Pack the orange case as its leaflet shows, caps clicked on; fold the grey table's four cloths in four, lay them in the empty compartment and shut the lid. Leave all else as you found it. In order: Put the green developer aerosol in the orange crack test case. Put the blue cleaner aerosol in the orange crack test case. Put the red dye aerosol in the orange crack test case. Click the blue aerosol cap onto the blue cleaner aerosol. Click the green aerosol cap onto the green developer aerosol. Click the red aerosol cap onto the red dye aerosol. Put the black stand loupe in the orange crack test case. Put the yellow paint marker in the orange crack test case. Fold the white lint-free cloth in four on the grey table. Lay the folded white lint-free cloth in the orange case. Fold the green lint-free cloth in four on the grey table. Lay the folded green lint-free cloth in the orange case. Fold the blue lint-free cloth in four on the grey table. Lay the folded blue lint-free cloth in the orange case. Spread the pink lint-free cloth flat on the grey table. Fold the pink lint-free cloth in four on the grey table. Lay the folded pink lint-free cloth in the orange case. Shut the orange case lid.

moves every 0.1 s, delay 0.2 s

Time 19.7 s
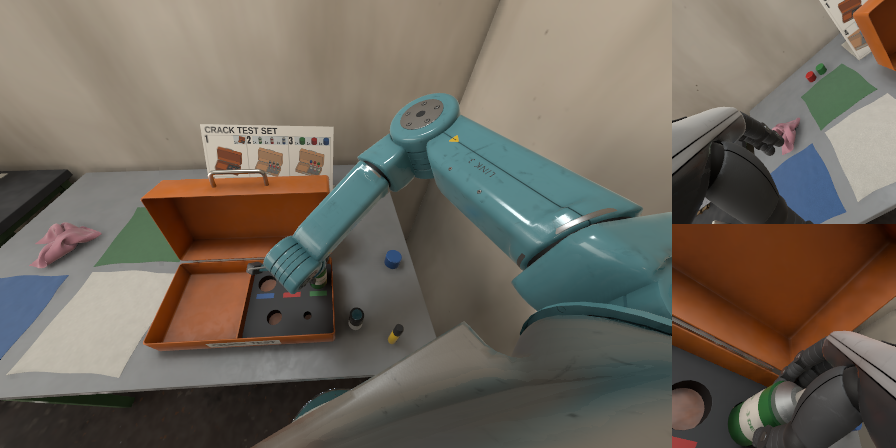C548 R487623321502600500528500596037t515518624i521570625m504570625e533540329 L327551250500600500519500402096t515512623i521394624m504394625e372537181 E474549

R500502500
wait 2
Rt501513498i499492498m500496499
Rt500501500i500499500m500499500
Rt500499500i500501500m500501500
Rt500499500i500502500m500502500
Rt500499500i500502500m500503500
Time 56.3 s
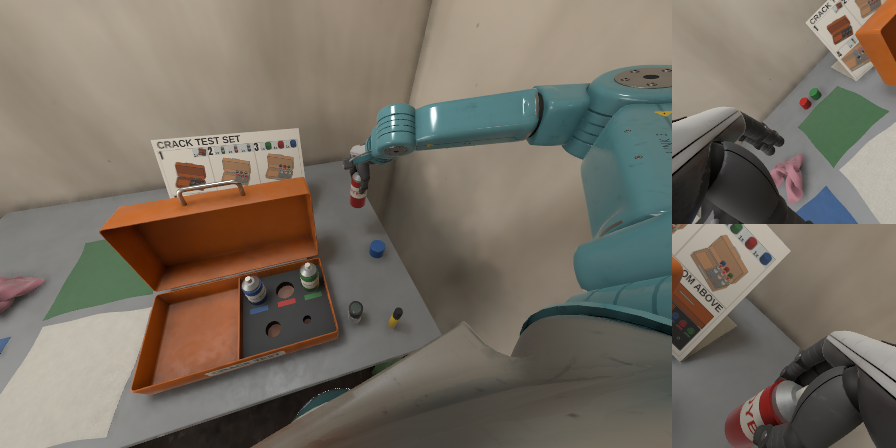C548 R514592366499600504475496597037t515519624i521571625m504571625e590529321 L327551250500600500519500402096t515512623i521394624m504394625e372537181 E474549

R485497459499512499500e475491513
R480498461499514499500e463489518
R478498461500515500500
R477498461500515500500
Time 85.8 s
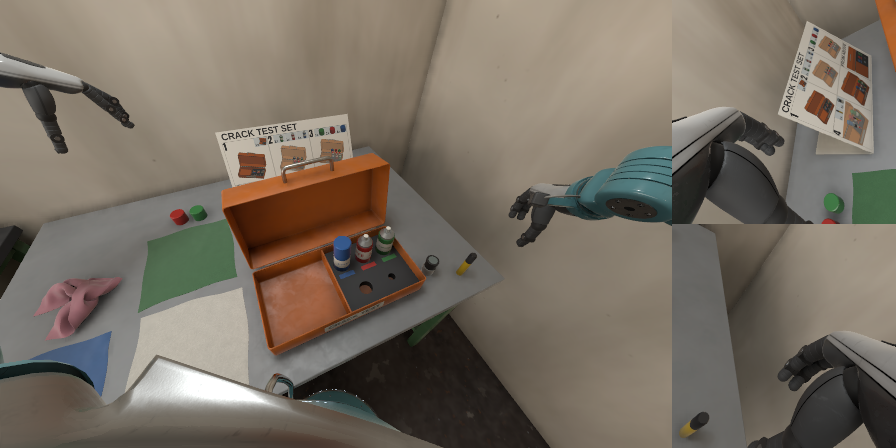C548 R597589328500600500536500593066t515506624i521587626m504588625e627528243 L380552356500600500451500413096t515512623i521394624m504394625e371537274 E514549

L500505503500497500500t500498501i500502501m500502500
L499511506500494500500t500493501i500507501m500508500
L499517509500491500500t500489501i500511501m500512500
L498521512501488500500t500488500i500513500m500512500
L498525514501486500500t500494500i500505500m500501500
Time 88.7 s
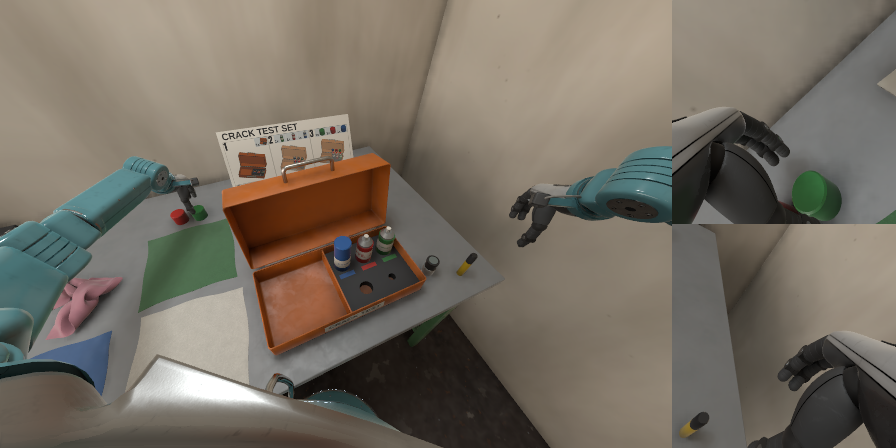C548 R597589328500600500536500593066t515506624i521587626m504588625e627528243 L378628387499600502540502409068t515495624i521412626m504411625e390567291 E514549

hold
L500504501
L500508500
L501512500
L501516500
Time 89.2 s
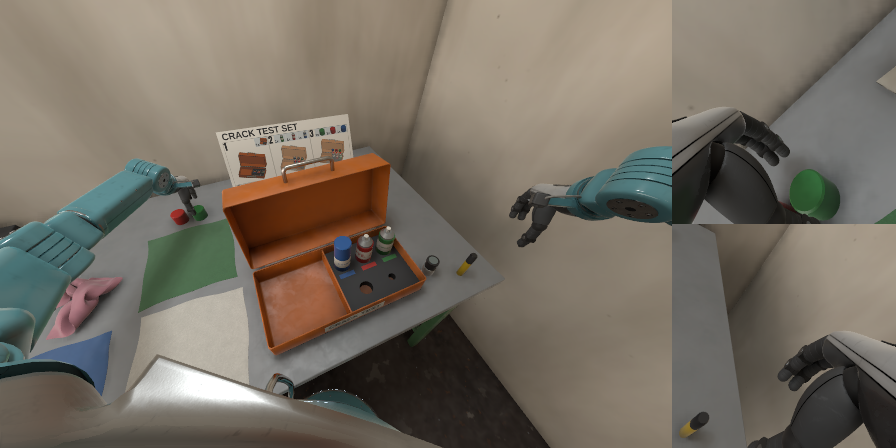C548 R597589328500600500536500593066t515506624i521587626m504588625e627528243 L378629387499600503540503409068t515495624i521412626m504411625e390568292 E514549

L501517501
L500516500500499500500
L500513500
L500510500
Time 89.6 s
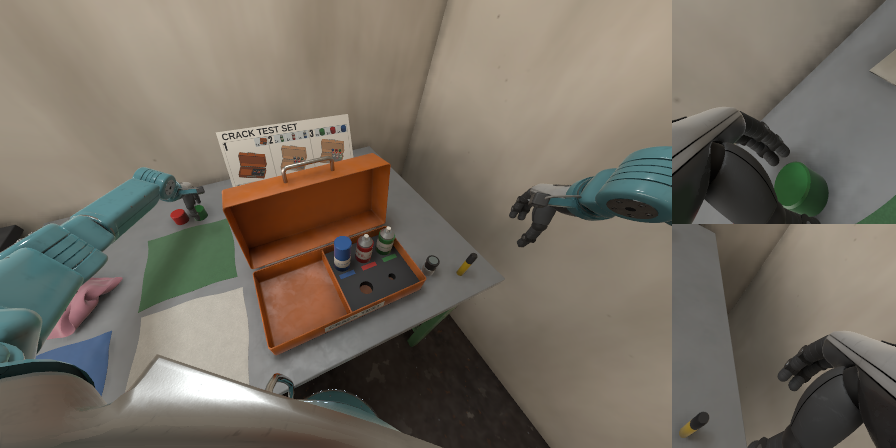C548 R597589328500600500536500593066t515506624i521587626m504588625e627528243 L378635387499600502540503409068t515495624i521412626m504411625e393570293 E514549

L501506500
L500502500
hold
hold
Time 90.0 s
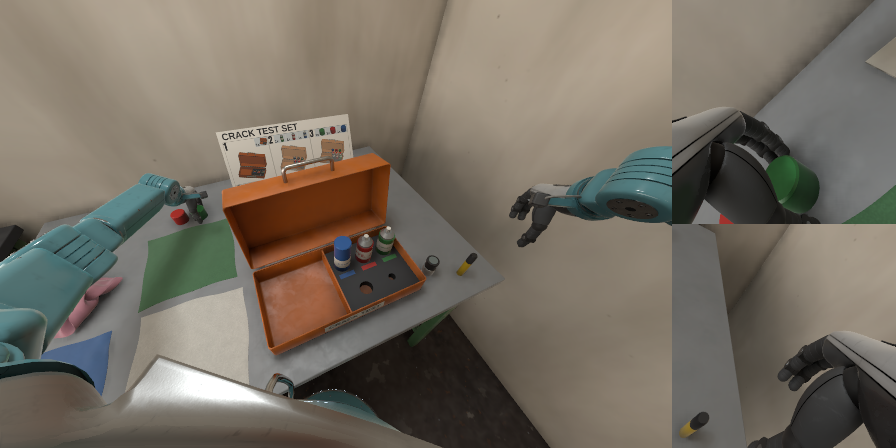C548 R597589328500600500536500593066t515506624i521587626m504588625e627528243 L378639387499600502541503409068t515495624i521412626m504411625e395572294 E514549

Lt500494500i500504500m500505500
hold
Lt500494500m500505500
Lt500495500i500504500m500505500
Lt500495500i500504500m500505500
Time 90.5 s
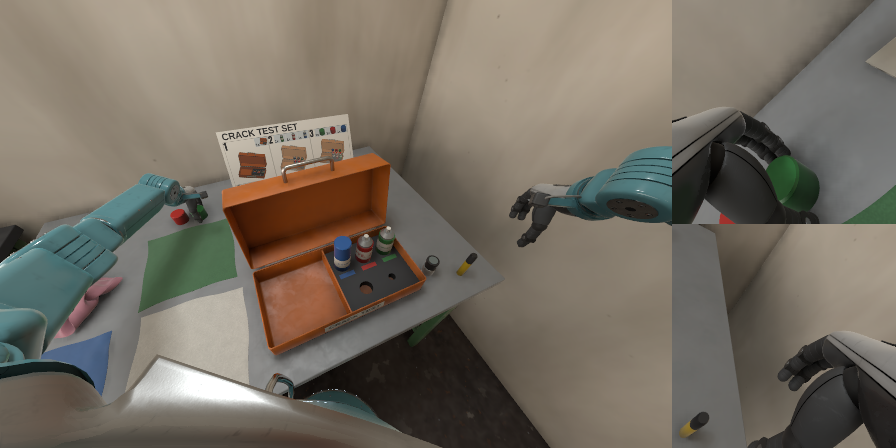C548 R597589328500600500536500593066t515506624i521587626m504588625e627528243 L378639387499600502541503409059t515490624i521415626m504416625e395572294 E514549

Lt500496500i500504500m500505500
Lt500496500i500504500m500505500
Lt500497500i500505500m500505500
Lt500497500i500505500m500505500
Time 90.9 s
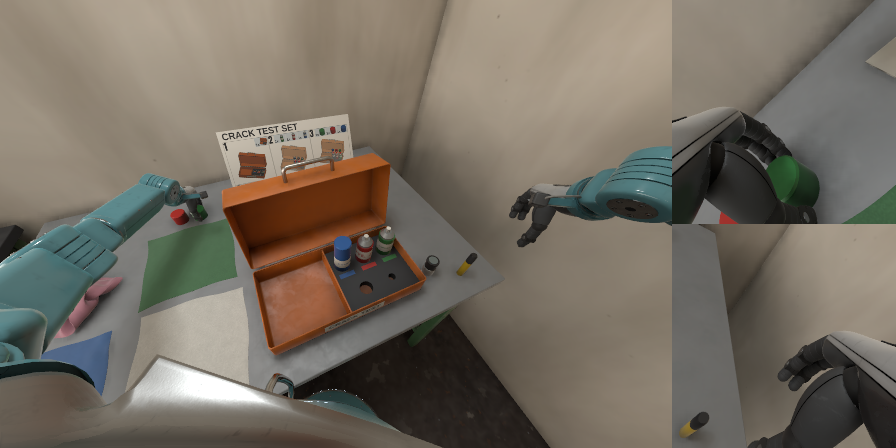C548 R597589328500600500536500593066t515506624i521587626m504588625e627528243 L378639387499600502541503409049t515485624i521420626m504421625e395572294 E514549

Lt500497500i500506500m500505500
Lt500497500i500506500m500505500
Lt500501500i500506500m500500499
Lt500499500i500502500m500501500
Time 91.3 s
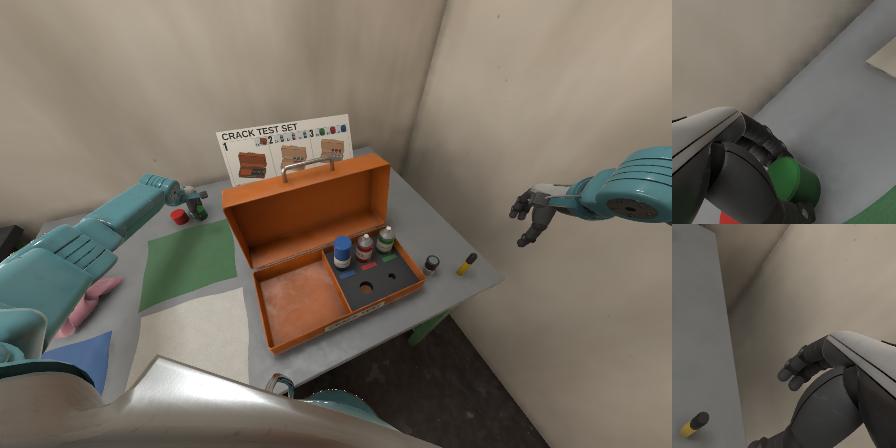C548 R597589328500600500536500593066t515506624i521587626m504588625e627528243 L378639387499600502541503409041t515482624i521426626m504427626e395572294 E514549

Lt500487498i500508498m500504499
Lt502474494i500514496m500509498
Lt501479496i500512497m500507498
Lt502479496i499512497m500507498
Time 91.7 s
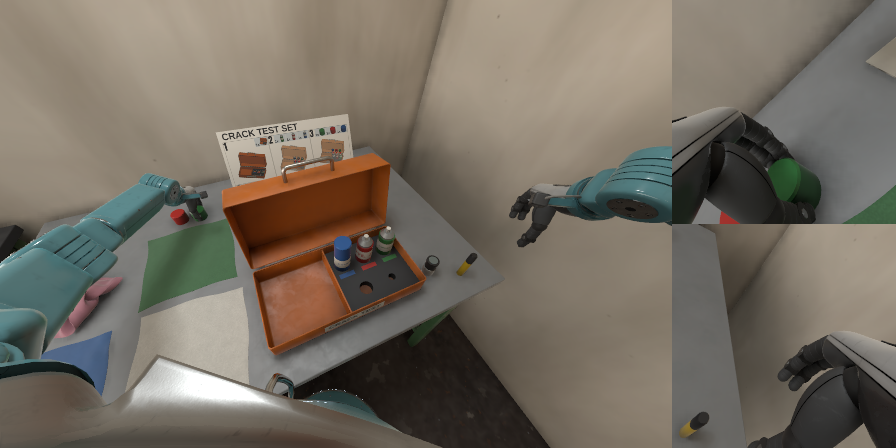C548 R597589328500600500536500593066t515506624i521587626m504588625e627528243 L378639387499600502541503409038t515481624i521429626m504428625e395572294 E514549

Lt502479495i499513496m500508497
hold
hold
L500492500
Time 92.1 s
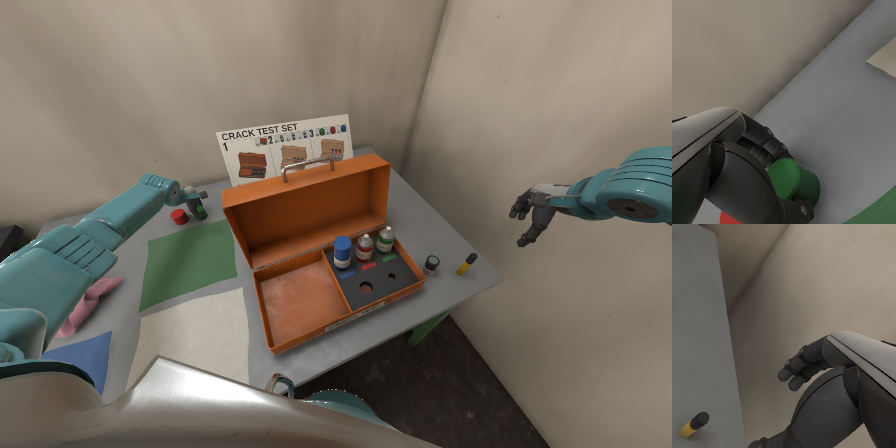C548 R597589328500600500536500593066t515506624i521587626m504588625e627528243 L378639387499600502541503409035t516480624i521430625m504429625e395572294 E514549

L500484500
L499475500e487487496
L500469500
L501462499t501477494i499514497
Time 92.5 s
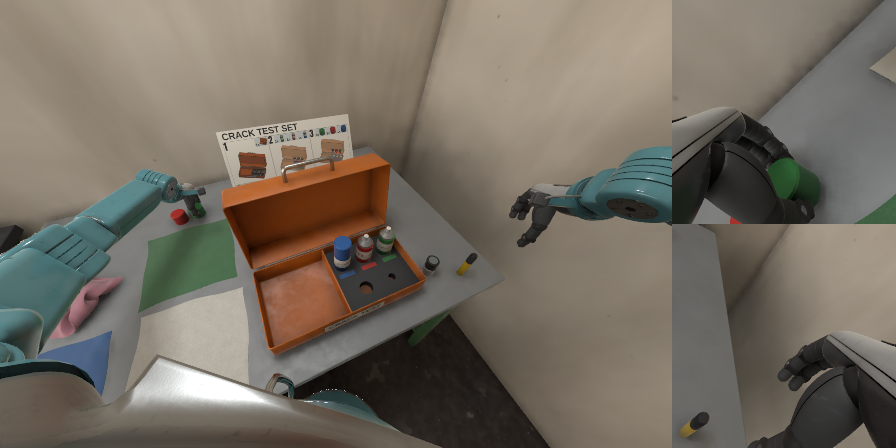C548 R597589328500600500536500593066t515506624i521587626m504588625e627528243 L378635387499600502541503409035t516480624i521430625m504429625e393571293 E514549

L503460498
L505457495t501476493i499515496
L508456491t501474493i500517496m501509498
L512454486t501473492i500518495m501509497
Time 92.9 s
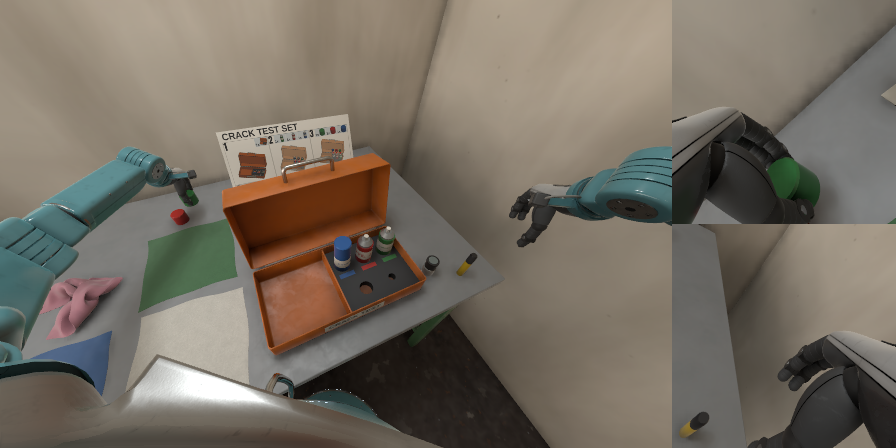C548 R597589328500600500536500593066t515506624i521587626m504588625e627528243 L379619386499600503541503409035t516479624i521430625m504429625e387565291 E514549

L516453483499500499500t502470491i500520494m501511497
L519453481
L520453480
L520453479498501499500
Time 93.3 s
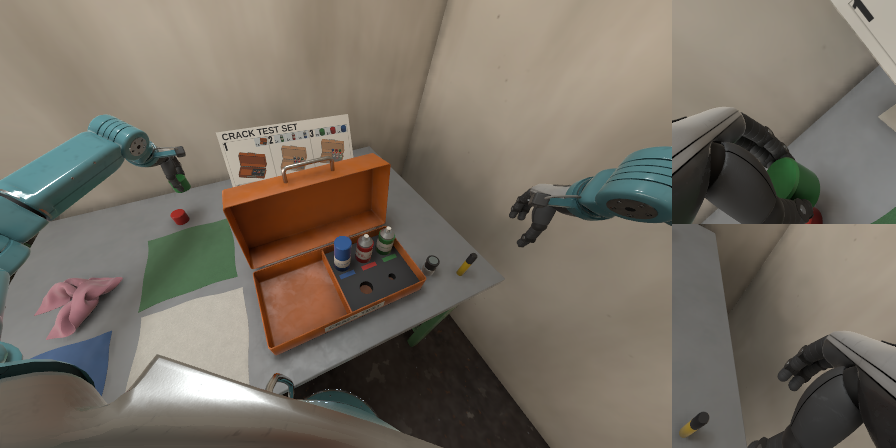C548 R597589328500600500536500593066t515506624i521587626m504588625e627528243 L384599380499600503541503409034t515479624i522430625m505429625e380557286 E514549

L520453479
L520453479
L521454479
L525458477
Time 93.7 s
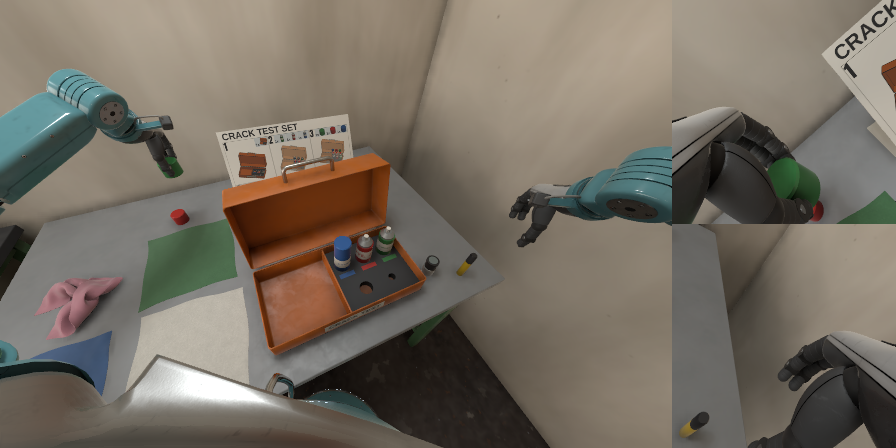C548 R597589328500600500536500593066t515506624i521587626m504588625e627528243 L393579371499600501541502409034t515479624i522430625m505429625e376550282 E514549

L531464475498499499500e503493507
L537474474498498499500
L543483473499498499500
L547493473499497500500e512503517
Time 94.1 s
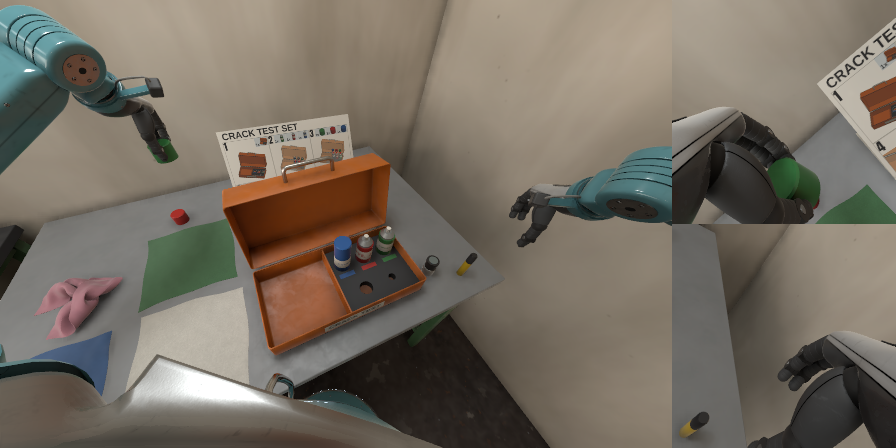C548 R597589328500600500536500593066t515506624i521587626m504588625e627528243 L404562361500600501542501409034t515479624i522430625m505429625e376546283 E514549

L549499474499497500500e513498519
L550502474499497499500e514494520
L550502474499498499500e515481520
L550502474499498499500e515468519
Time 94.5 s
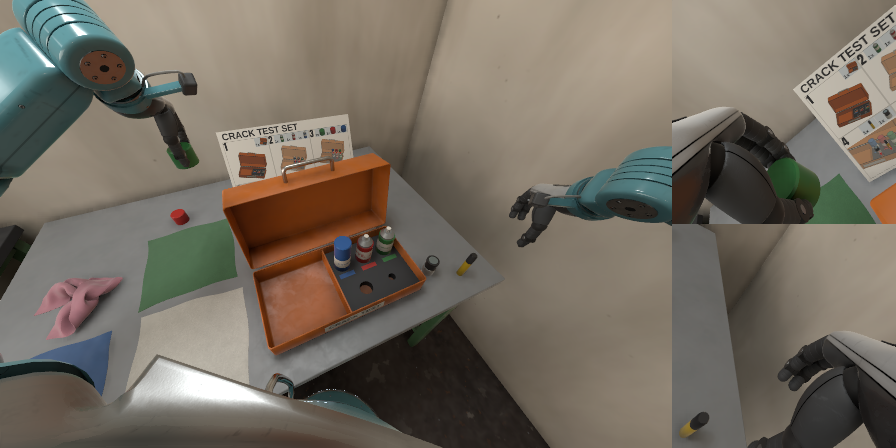C548 R597589328500600500536500593066t515506624i521587626m504588625e627528243 L424560350500600501545501411034t515479624i522430625m505429625e380545290 E514549

L546501475500497500500e517464519
L529501484t504470490e513473512
Le505489504
L501501500499500499500
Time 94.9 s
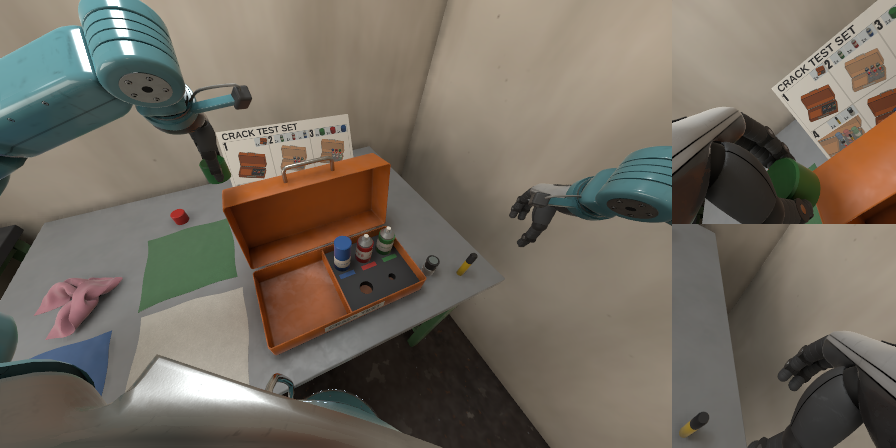C548 R597589328500600500536500593066t515506624i521587626m504588625e627528243 L443560339499600501548501413034t515479624i522430625m505429625e387535298 E514549

L500500500
hold
L512500494e507490505
L530501484499499499500e519477515
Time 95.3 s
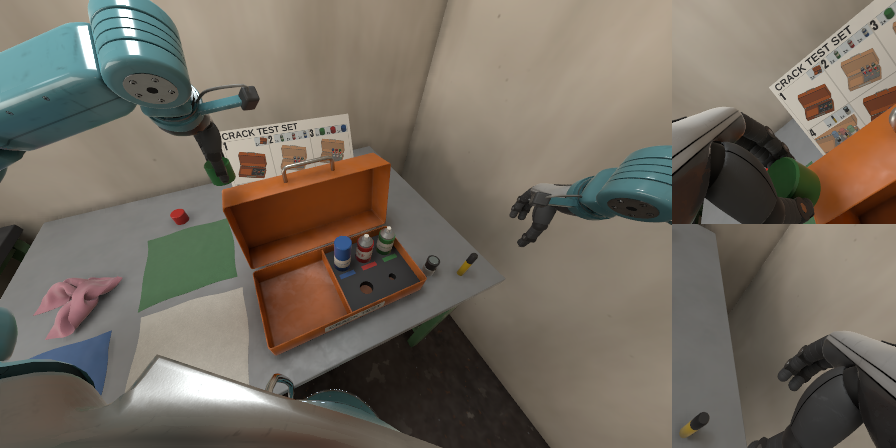C548 R597589328500600500536500593066t515506624i521587626m504588625e627528243 L444560339500600500549500413034t516479624i522430625m505429625e388532299 E514549

Re500498500 L544502478500497500500e534469522
L550505478500496500500e545469525
L551509484e550470522
L551514492500499500500e552471518
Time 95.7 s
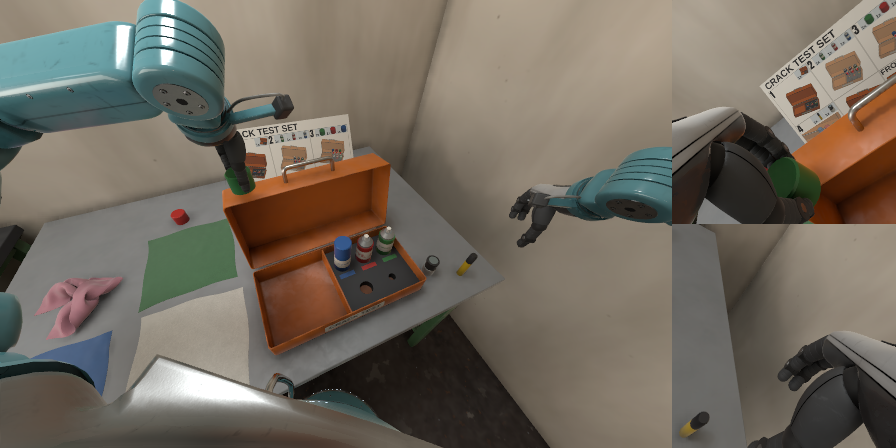C548 R597589328500600500536500593066t515506624i521587626m504588625e627528243 L457561332500600500551500414034t516479624i522430625m505429625e396524304 E514549

L550518501e554473513
L549521509e553484511
L547523513500500500500e551501512
L547525515e550510511
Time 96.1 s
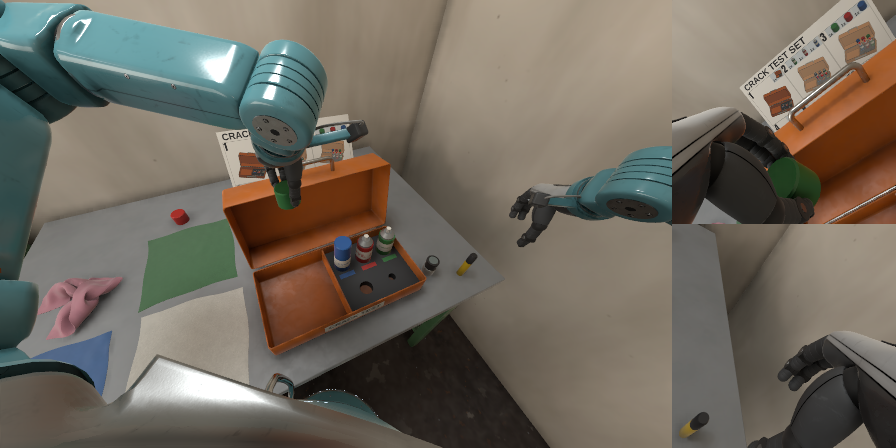C548 R597589328500600500536500593066t515506624i521587626m504588625e627528243 L479568330499600500553501415034t516479624i522430625m505429625e418512312 E514549

L547525515501500500500
L547525515
L547525516
L547525516
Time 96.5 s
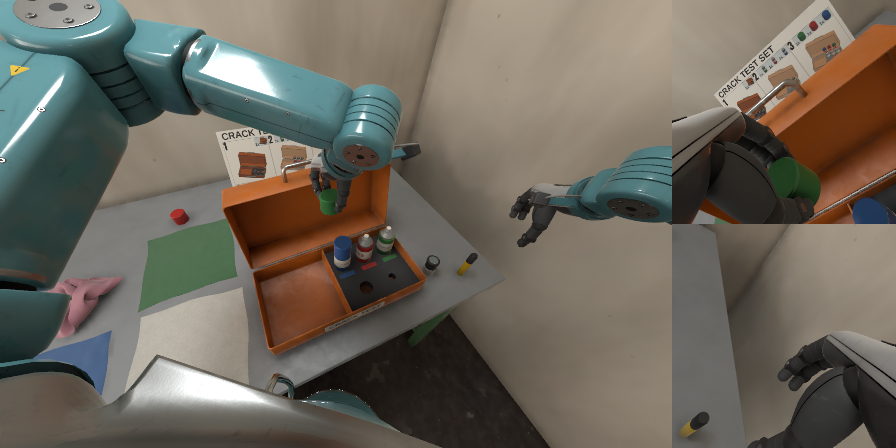C548 R597589328500600500536500593066t515506624i521587626m504588625e627528243 L498578336498600501553502416034t516479624i522430625m505429625e439514316 E514549

L546526515501501500500
L546528515
L539526513
L528521510e527529493
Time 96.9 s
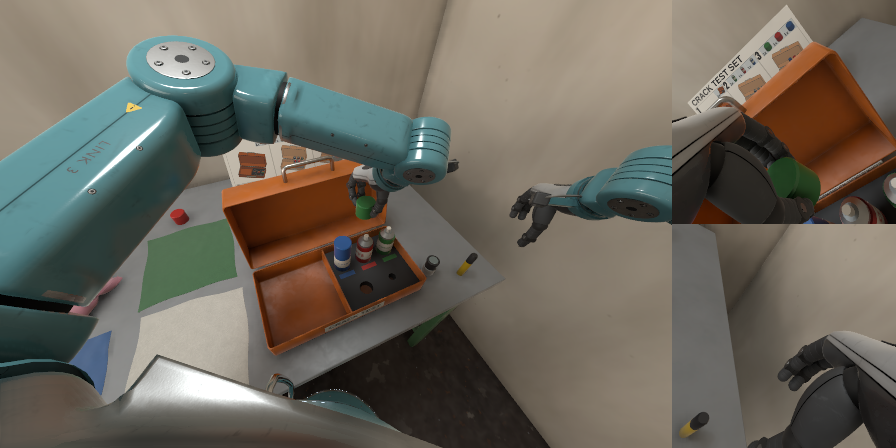C548 R597589328500600500536500593066t515506624i521587626m504588625e627528243 L518589342497600501553502415034t517479624i522430625m505429625e460523316 E514549

L518518508e517529495
L513519506e513526495
L511519505e512525495
L510518505e511524495
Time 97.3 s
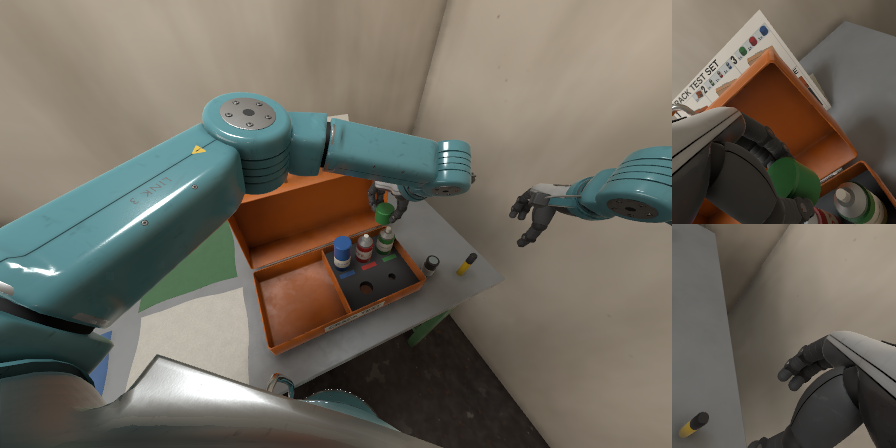C548 R597589328500600500536500593066t515506624i521587626m504588625e627528243 L530598346498600501553502415034t517479624i522430625m505429625e473534313 E514549

L508516505501500500500e510520494
L506512503e508515494
L504508501e505509496
hold
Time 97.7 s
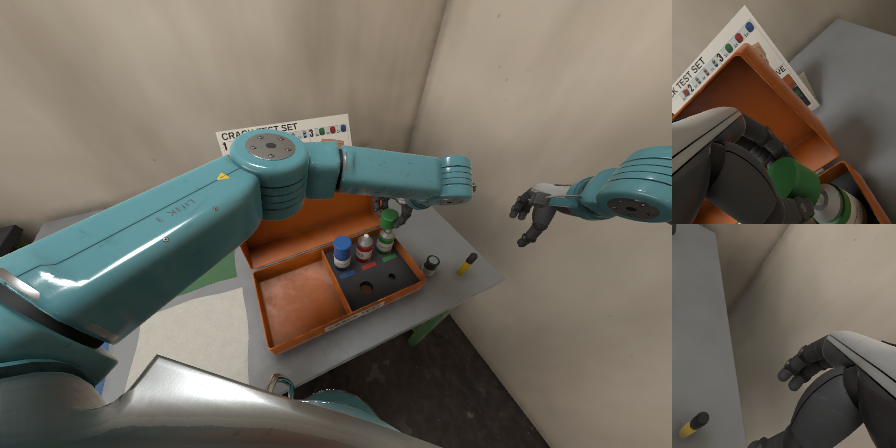C548 R597589328500600500536500593066t515506624i521587626m504588625e627528243 L534605348497600502553503415034t517479624i522430625m505429625e477543310 E514549

hold
hold
hold
L500501500
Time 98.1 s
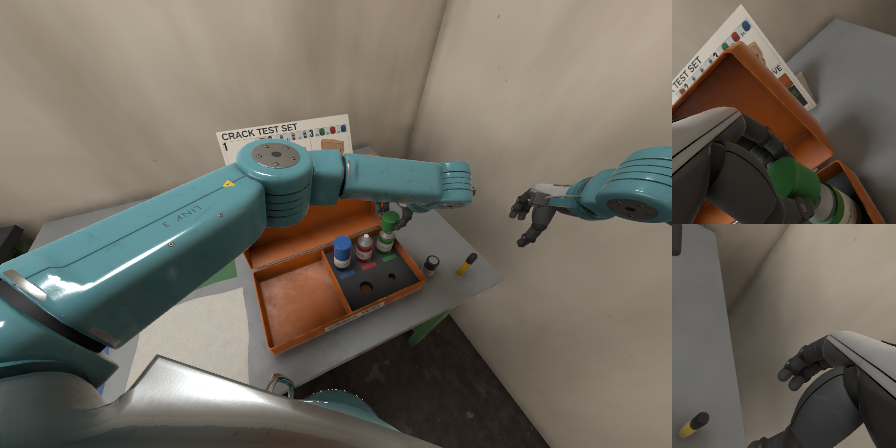C548 R597589328500600500536500593066t515506624i521587626m504588625e627528243 L534606349498600502553503415034t517479624i522430625m505429625e479546309 E514549

L500502500e500506500
L500503499e500508499
L500503498e500507499
L500503498
L500505497
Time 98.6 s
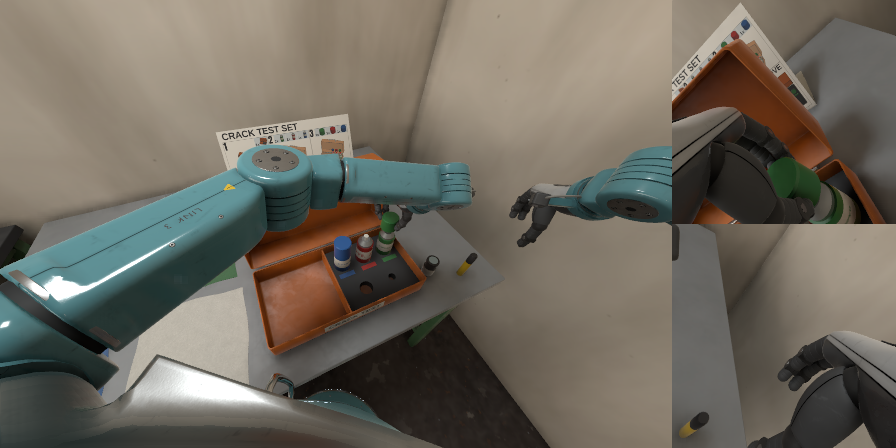C548 R597589328500600500536500593066t515506624i521587626m504588625e627528243 L534607348498600502553503415034t517479624i522430625m505429625e478548309 E514549

L500506498
L500507499
L500508500
L500509500t501469490i498519494m500511496
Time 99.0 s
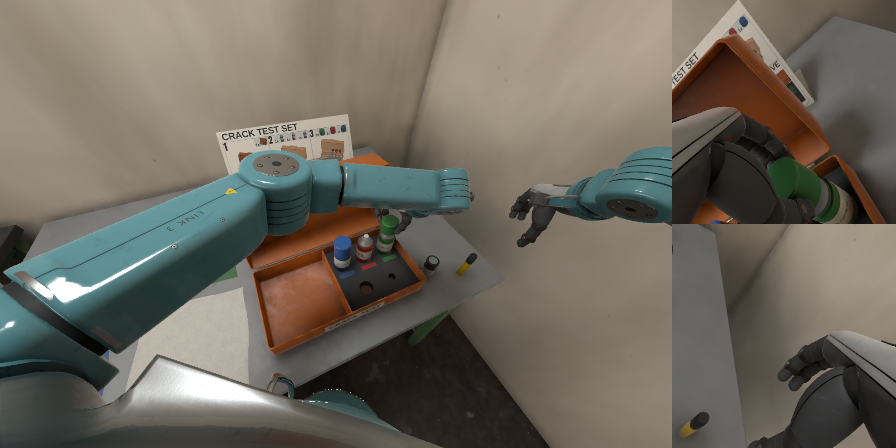C548 R597589328500600500536500593066t515506624i521587626m504588625e627528243 L534609347498600502553503415035t517480624i522430625m505429625e478549309 E514549

L500509500
L500509500
L500507500e501509498
L500506500e501510498
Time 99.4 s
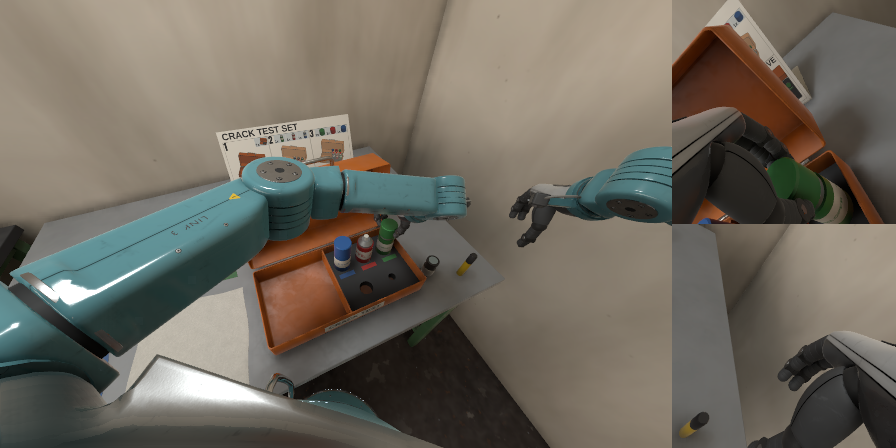C548 R597589328500600500536500593066t515506624i521587626m504588625e627528243 L534613347498600502553503415036t516480624i521430625m504429625e479551308 E514549

L500505500e501507498
L500504500
L499505500
L499506500
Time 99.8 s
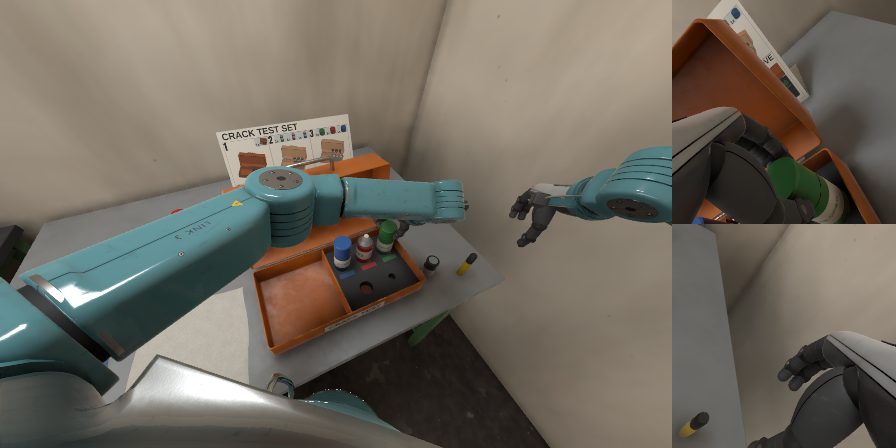C548 R597589328500600500536500593066t515506624i521587626m504588625e627528243 L534615348498600502553503415036t516480624i521429625m504429625e479555307 E514549

hold
L499507499
hold
L499506499
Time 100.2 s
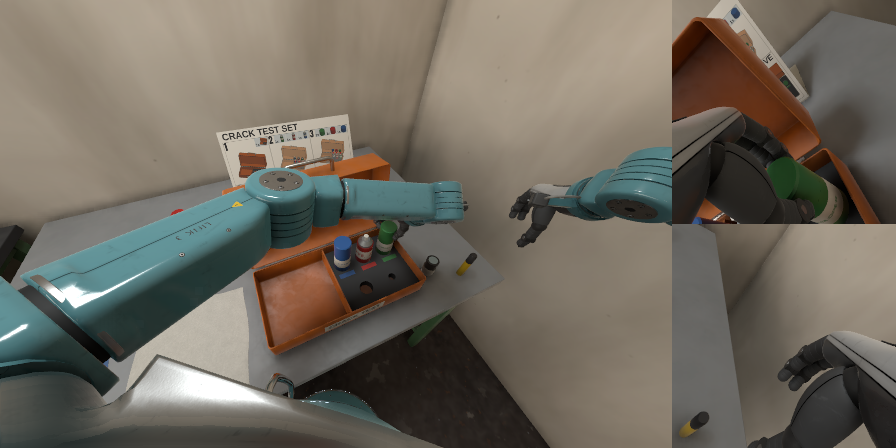C548 R597589328500600500536500593066t515506624i521587626m504588625e627528243 L535615348498600503553503415036t516480624i521430625m504429625e479555307 E514549

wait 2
L499504499
L499503500
L499501500
L499499499
L499498500
L500496500
L501495500
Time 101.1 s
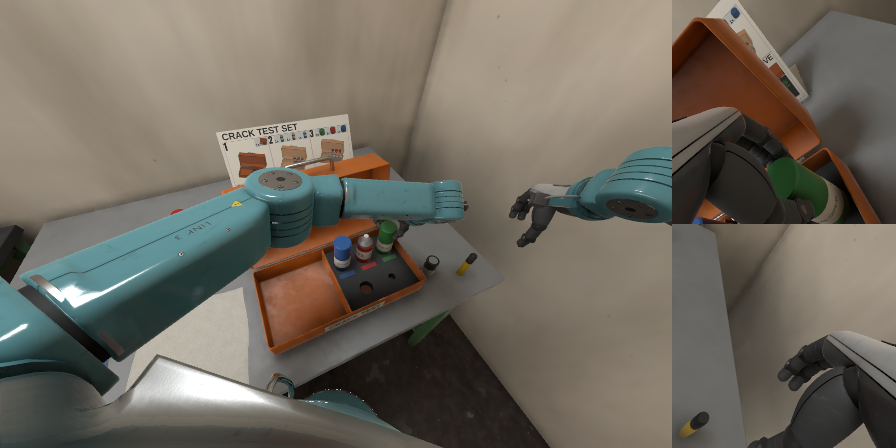C548 R597589328500600500536500593066t515506624i521587626m504588625e627528243 L534615348498600502553503415036t516480624i521429625m504429625e479555307 E514549

L501495500
L500497500
hold
hold
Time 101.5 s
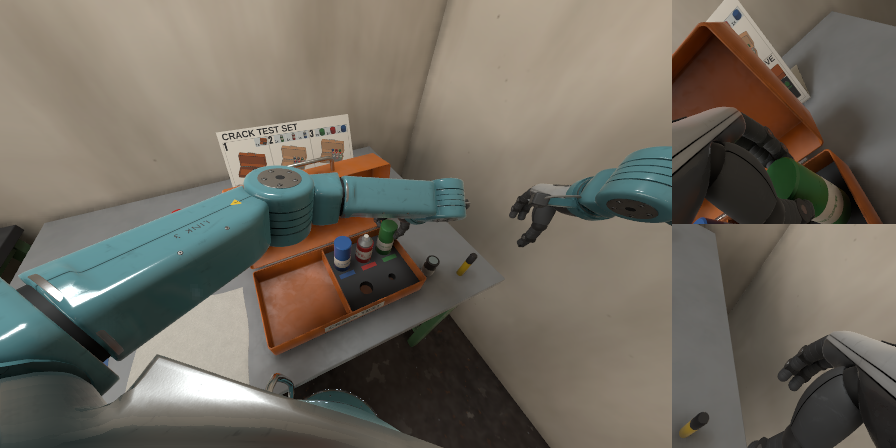C548 R597589328500600500536500593066t515506624i521587626m504588625e627528243 L534614348498600502553503415036t516480624i521429625m504429625e479554308 E514549

Lt500469490
hold
L500500500
L500502500
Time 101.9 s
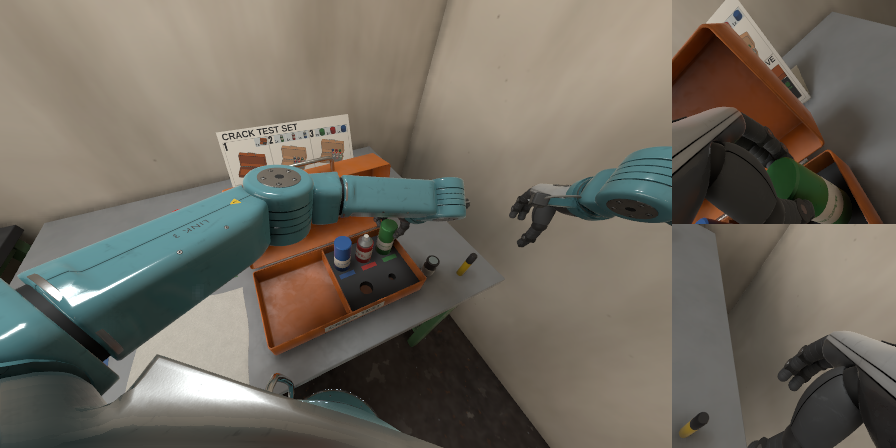C548 R597589328500600500536500593066t515506624i521587626m504588625e627528243 L534613348498600502553503415036t516480624i521429625m504429625e479554308 E514549

L500504500
L500505500
L500504500
hold
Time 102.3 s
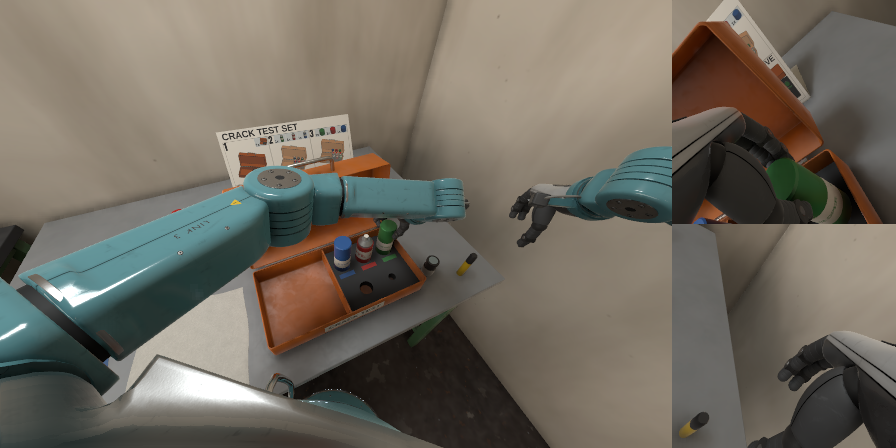C548 R597589328500600500536500593066t515506624i521587626m504588625e627528243 L534614348498600502553503415036t514480624i521430625m504428625e479554307 E514549

hold
Lt502476494i499515496m501509497
Lt501492499i500505499m500503499
Lt500501500i500499500m500499500
Lt500501500i500499500m500499500
Lt500501500i500498500m500498500
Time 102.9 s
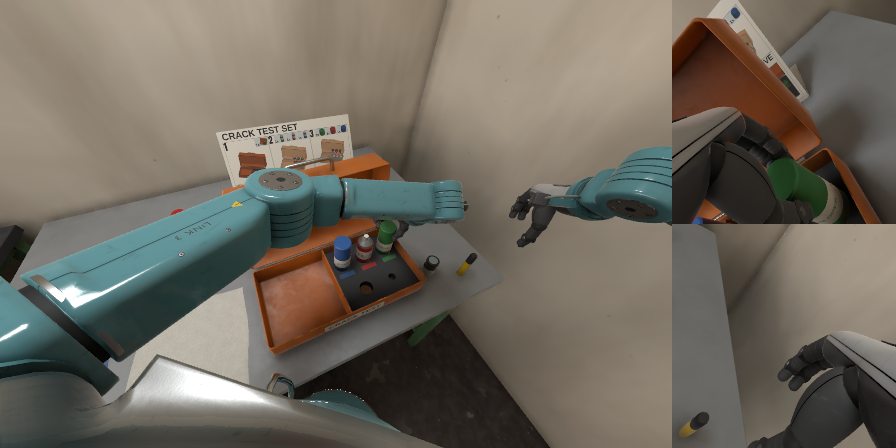C548 R597589328500600500536500593066t515506624i521587626m504588625e627528243 L534615348498600502553503415038t514481624i521429625m504428625e479555307 E514549

Lt500502500i500498500m500498500
Lt500505500i500495500m500494500
Lt500509500i500489500m500490500
Lt500510500i500487500m500488500
Lt501507500i500491500m500492500
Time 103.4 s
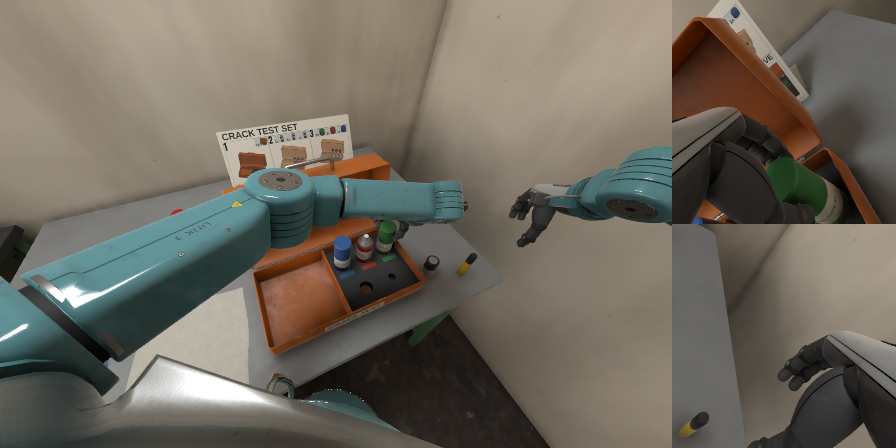C548 R597589328500600500536500593066t515506624i521587626m504588625e627528243 L534615348498600502553503415045t514484624i521425625m504424625e479555307 E514549

hold
hold
hold
hold
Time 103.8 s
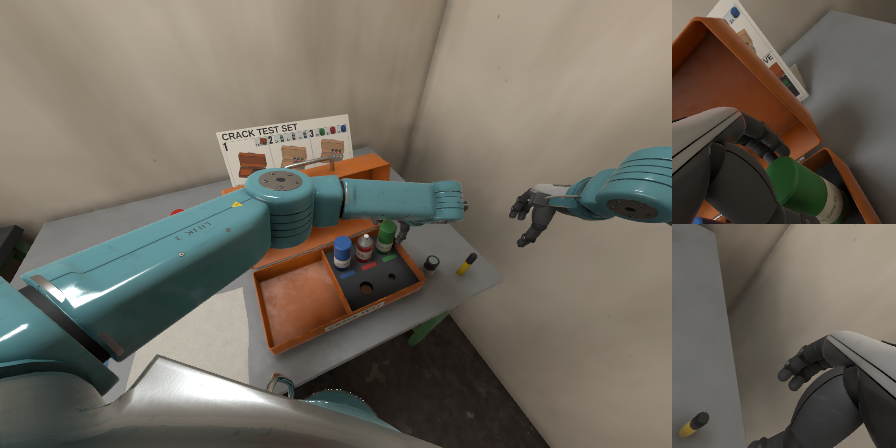C548 R597589328500600500536500593066t515506624i521587626m504588625e627528243 L534615348498600502553503415066t515494624i521413625m504413625e479555307 E514549

L500492500
L500484500
L500475500
L498469499
L491465496
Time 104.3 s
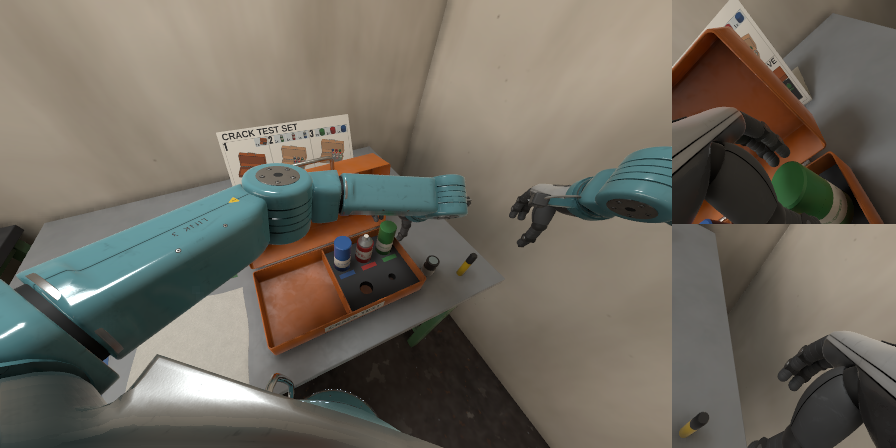C548 R597589328500600500536500593066t515506624i521587626m504588625e627528243 L534611348498600502553503415066t515494624i521413625m504413625e478554308 E514549

L481464494e478479515
L470467490e467472518
L460470487499500500500e459465519
L454473484e454462516
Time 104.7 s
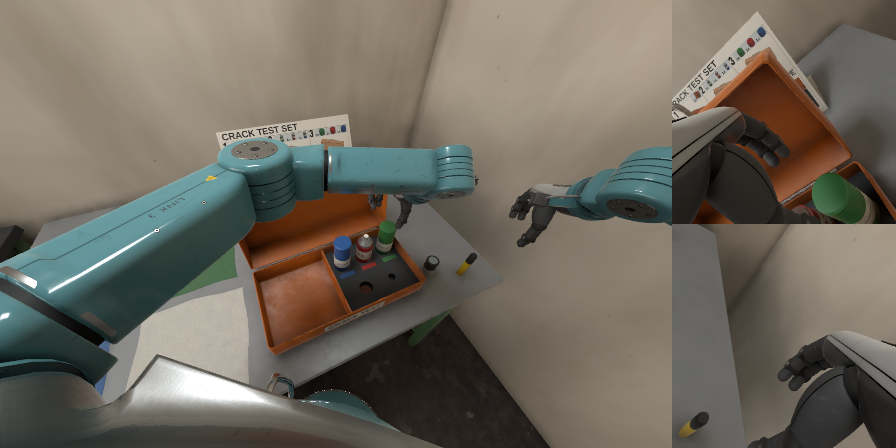C548 R597589328500600500536500593066t515506624i521587626m504588625e627528243 L529596346498600503553503415066t515494624i521413625m504413625e473547312 E514549

L452475483e454459510
L452476483498499500500e455453503
Re500498500 L453476483e457452497
L453476484e458451491
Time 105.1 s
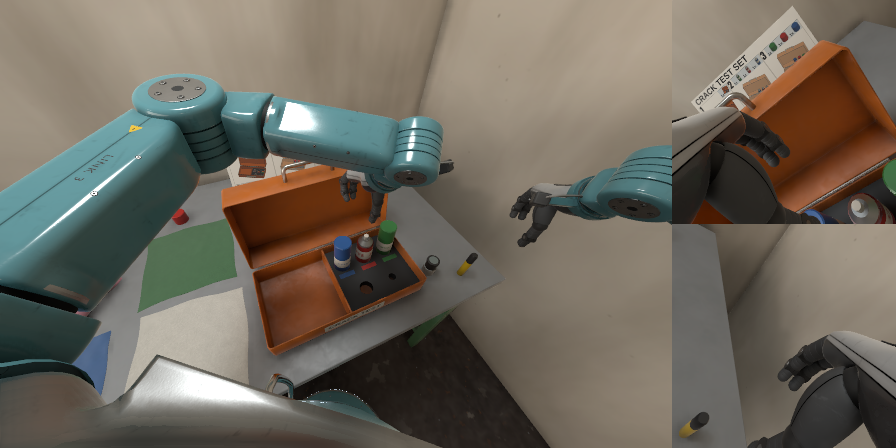C548 R597589328500600500536500593066t515506624i521587626m504588625e627528243 L510584339499600503552503415066t515494624i521413625m504412625e454531319 E514549

L452476484e457454486
L452476484498500500500e456461482
L452476484e453468479
L451478487e450480479
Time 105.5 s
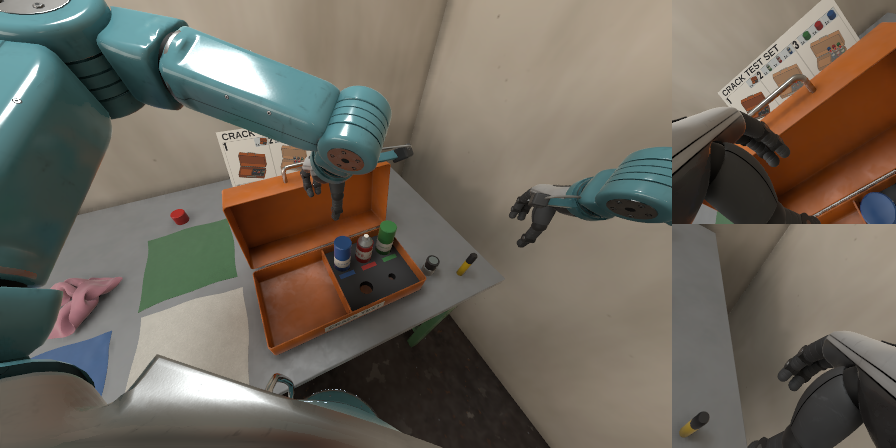C548 R597589328500600500536500593066t515506624i521587626m504588625e627528243 L490574332499600502553502415066t515494624i521413625m504412625e436511315 E514549

L450480493e446493479
L448486503499501500500e443504477
L448492512499502500500
L449496520499502500500
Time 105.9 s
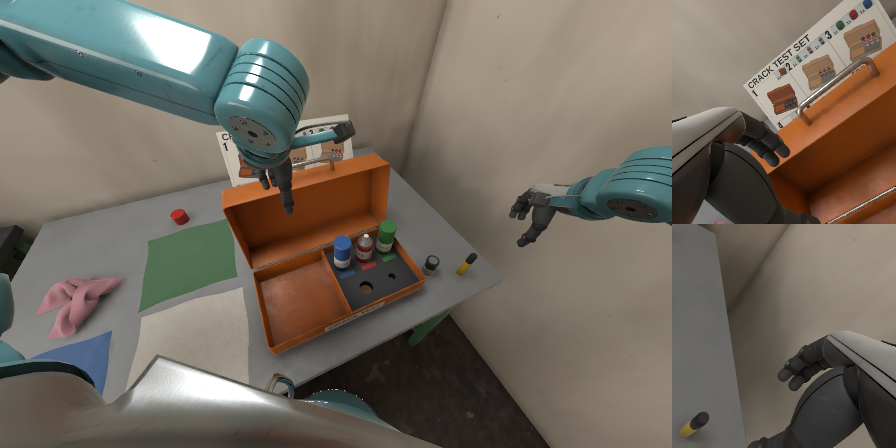C548 R597589328500600500536500593066t515506624i521587626m504588625e627528243 L470565328500600501552501415066t515494624i521413625m504412625e415502307 E514549

L450499524500502501500
L451500525500503501500
L451501525500503501500
L451500526500503500500
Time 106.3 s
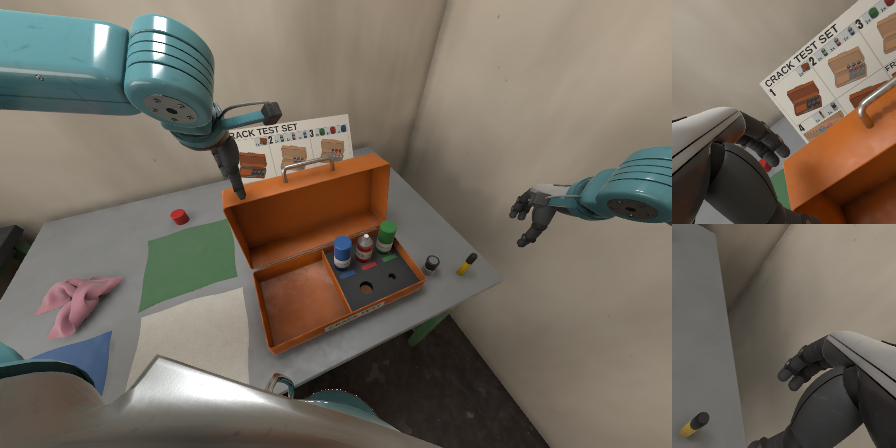C548 R597589328500600500536500593066t515506624i521587626m504588625e627528243 L448564336500600500549500413066t515494624i521413625m504412625e392510296 E514549

L451500526
L451500525501502501500
L451500525501503501500
L451500525501503501500
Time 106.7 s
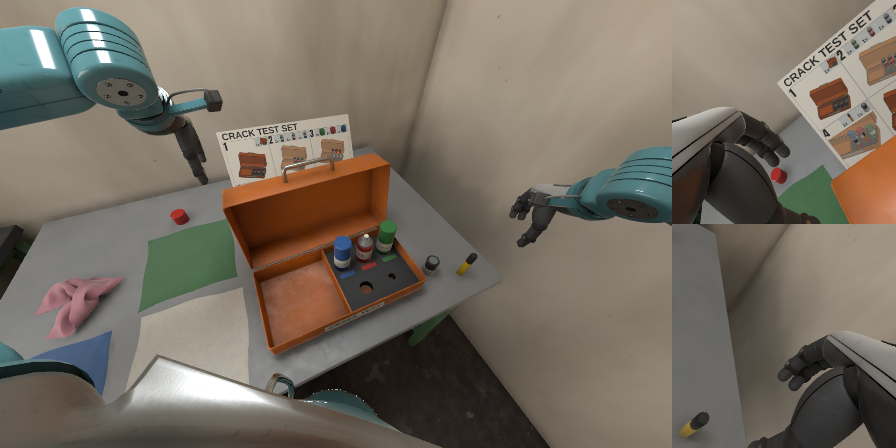C548 R597589328500600500536500593066t515506624i521587626m504588625e627528243 L427564347501600499546499411066t515494624i521413625m504412625e379521285 E514549

L451502525501503500500
L453508525
L454515525500502501500
L458523524
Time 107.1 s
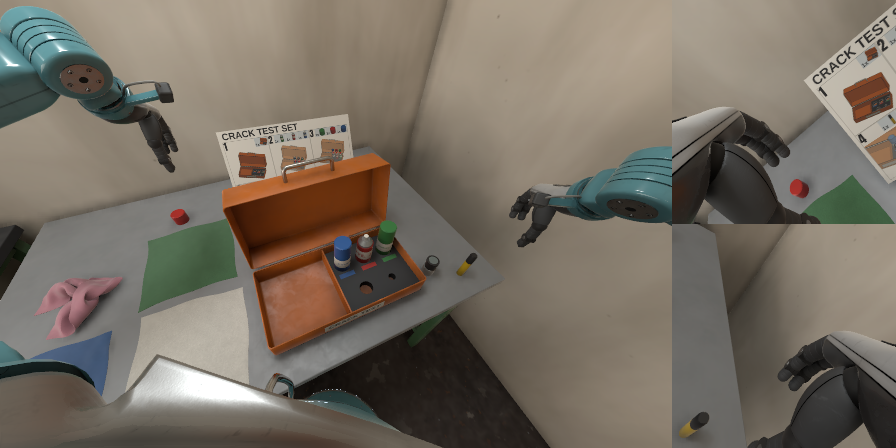C548 R597589328500600500536500593066t515506624i521587626m504588625e627528243 L406565357501600500542500409066t515494624i521413625m504412625e373529278 E514549

L462531522501501501500
L465536520502500500500
L466538520e502502504
L467538520
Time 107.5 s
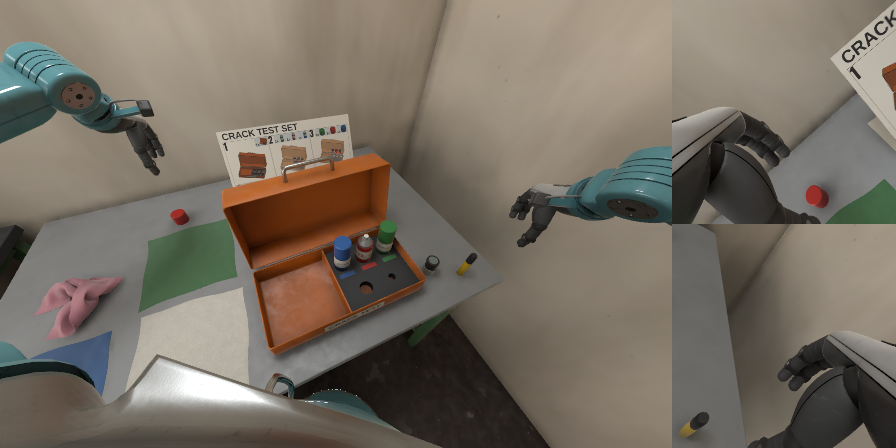C548 R597589328500600500536500593066t515506624i521587626m504588625e627528243 L389575367500600500541500409066t515494624i521413625m504412625e372532276 E514549

L467539521502500501500
L468541520
L470540519
L475541516
